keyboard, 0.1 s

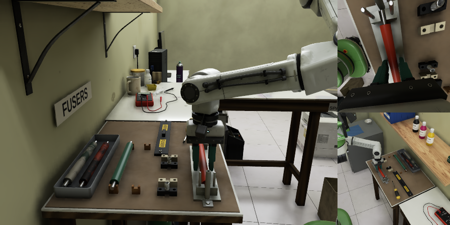R 96 372 690, 0 100 0, -100 0 4, 31. Base. Camera 398, 0 31 95, 100 0 0

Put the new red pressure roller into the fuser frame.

> z3
